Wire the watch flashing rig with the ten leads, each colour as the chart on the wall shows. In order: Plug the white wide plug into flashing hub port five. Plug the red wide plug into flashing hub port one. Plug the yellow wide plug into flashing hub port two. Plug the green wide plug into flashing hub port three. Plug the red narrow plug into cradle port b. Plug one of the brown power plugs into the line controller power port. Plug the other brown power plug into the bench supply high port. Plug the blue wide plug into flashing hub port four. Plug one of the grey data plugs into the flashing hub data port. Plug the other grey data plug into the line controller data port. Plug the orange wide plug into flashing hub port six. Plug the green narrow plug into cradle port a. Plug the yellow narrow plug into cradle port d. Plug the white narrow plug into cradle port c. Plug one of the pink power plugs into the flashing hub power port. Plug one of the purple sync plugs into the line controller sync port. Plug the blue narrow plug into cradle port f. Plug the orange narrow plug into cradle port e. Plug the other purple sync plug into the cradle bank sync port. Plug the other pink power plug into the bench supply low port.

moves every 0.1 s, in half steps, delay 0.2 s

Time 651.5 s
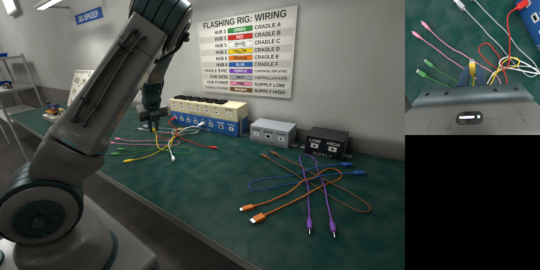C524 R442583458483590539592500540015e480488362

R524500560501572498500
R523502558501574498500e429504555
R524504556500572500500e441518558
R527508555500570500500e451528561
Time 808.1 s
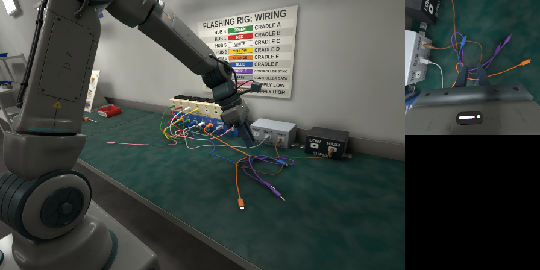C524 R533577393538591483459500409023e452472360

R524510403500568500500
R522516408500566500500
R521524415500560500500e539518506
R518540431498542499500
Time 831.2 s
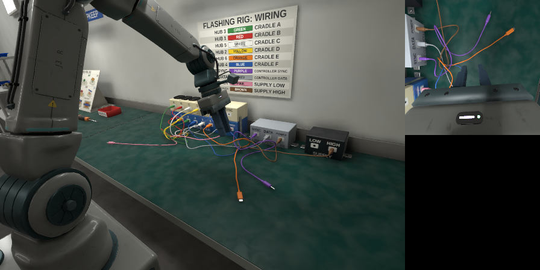C524 R514571402525595482442500418026e446470358

R509520411498572499500
R507520412498570499500
R508522413497570501500
R508526415497568501500
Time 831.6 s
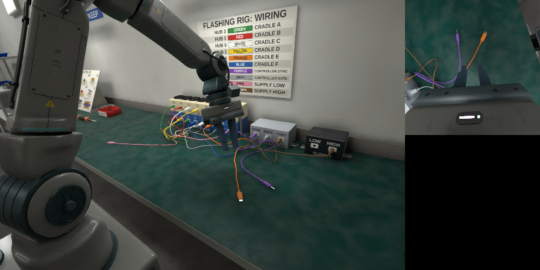C524 R516575384514595471410500456026e447470357

R508532419497564501500
R507540430498550499500
R506550445498532499500
R504552464500516500500
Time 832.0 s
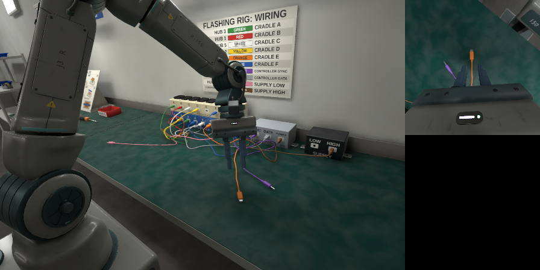C524 R517580367499594466400500501026e451472358

R502542483
R501528494
R500516500
hold
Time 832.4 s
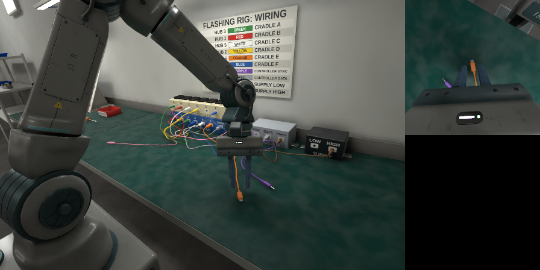C524 R518590361496594467401500512026e457475361

hold
R500500500
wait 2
R500502500498498499500
R498506499497494501500
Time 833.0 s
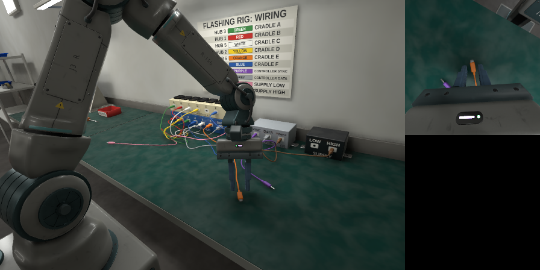C524 R518591361496594466401500512026e458476362

R498510499496490500500
R498512499496488500500
R498512499497488501500
R500512500
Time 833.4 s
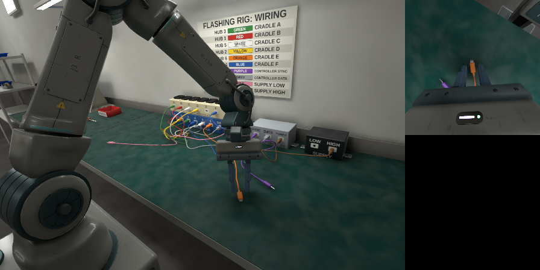C524 R517592360497594465400500508026e458476363

R501512498
R500512500
R498512499
R500512500
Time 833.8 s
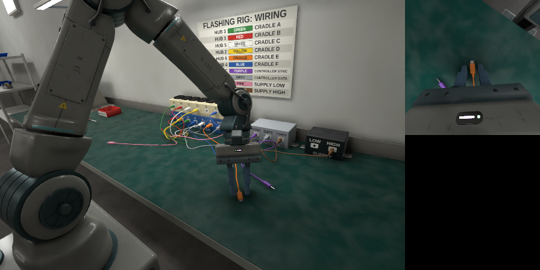C524 R517595360499593463400499503026e458477365

R500512500
R500500500
hold
hold
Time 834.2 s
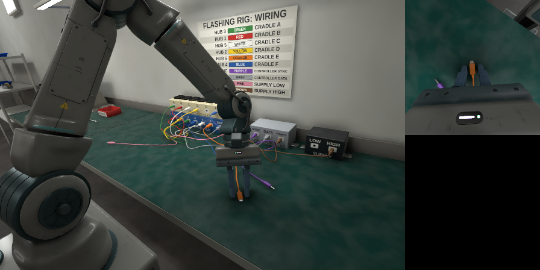C524 R517596360499593464400500503026e459478366

hold
hold
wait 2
R500500500498500499474
hold
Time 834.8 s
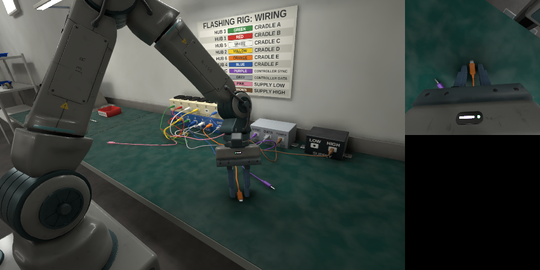C524 R517596360499593464400499503026e459478366

hold
hold
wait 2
R499472502
R497442505500498500500
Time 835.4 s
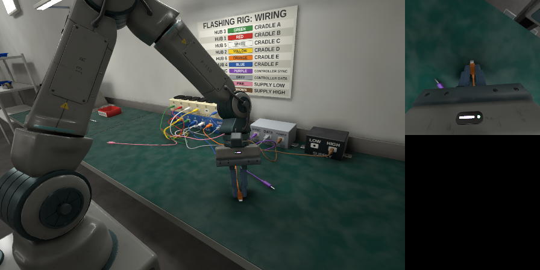C524 R517596360499593463400500503012e459478366

R491416518502486501500
R484414534500472500500
R473426556500454500500
R466446570500440500500
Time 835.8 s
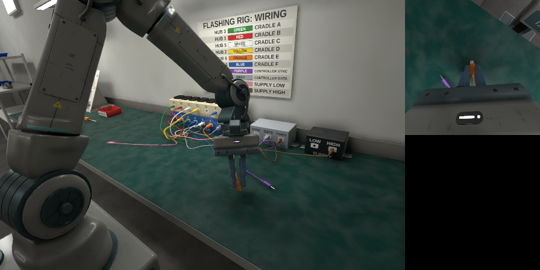C524 R516587362500593463400500499012e454474361

R464466580500430500500
R461480586500428500500
R459486589500428500500
R457488590500430500500
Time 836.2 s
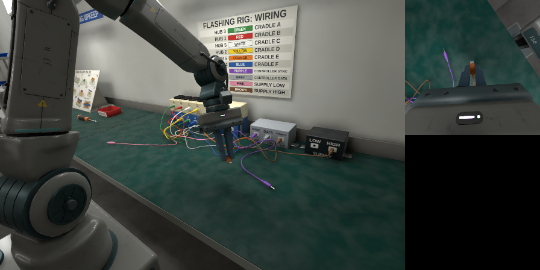C524 R511574375514593466408500462012e444468353

R457488590500430500500
R456490592500428500500
R458488593500428500500
R458488593502428501500
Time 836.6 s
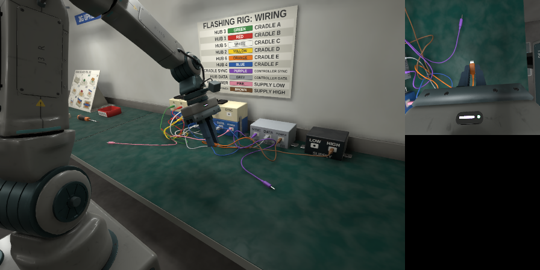C524 R502572393528593476437500422012e439467351

R459488595502428501500
R461490595502428501500
R466492599500430500500
R471494602500430500500
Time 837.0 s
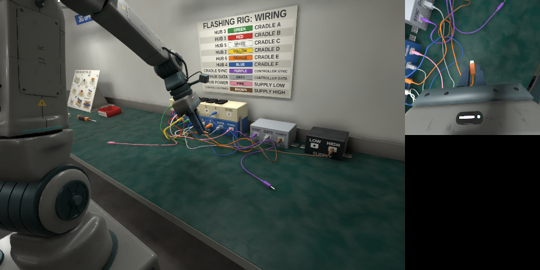C524 R494570412536593493483500401012e436466352

R477496602503428499500
R484496603503428499500
R489496601502430501500
R493500603500432500500
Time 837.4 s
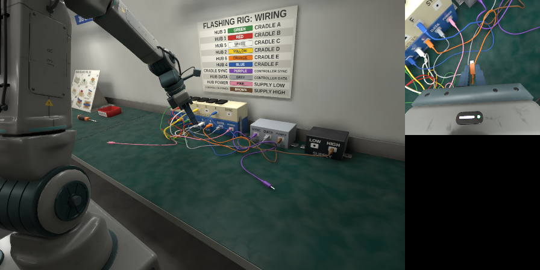C524 R488568433535593511532499405012e437468356

R503506604500442500500
R513510602500458500500
R528520589502478501500
R537524571
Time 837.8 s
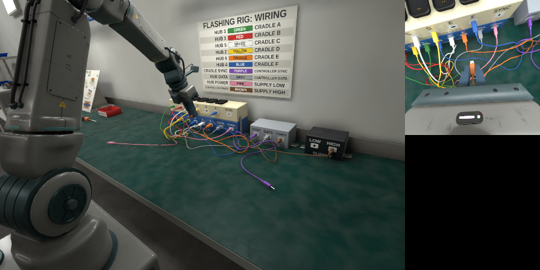C524 R486568453526593525571499430012e444473365

R534518545503498499500
R524508529
R513502515
R507500508500500500500
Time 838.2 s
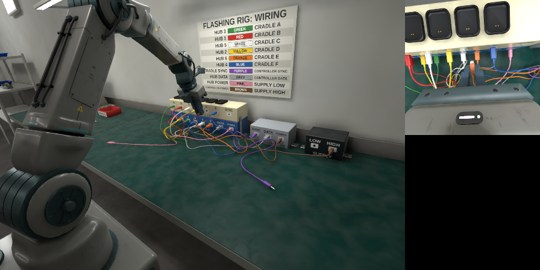C524 R493573468523593528578500437012e451481376

R503500504
hold
hold
hold
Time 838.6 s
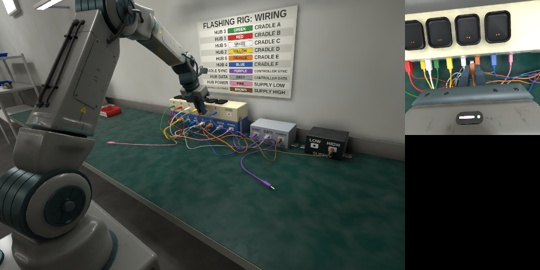C524 R495573470523593528578500437012e452483377

hold
hold
R503498504
R507498508
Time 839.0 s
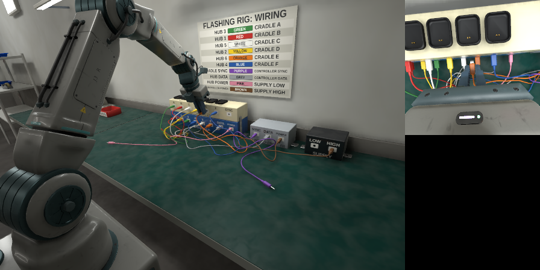C524 R494573470523593528578500437012e452483378

R510500511
R509500513
R507500512
R508500511
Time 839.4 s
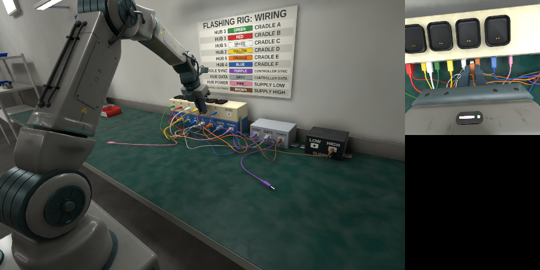C524 R496573472523593528578500437012e453484378

R513500515503500499500
R516500521504500497500
R515500519
hold
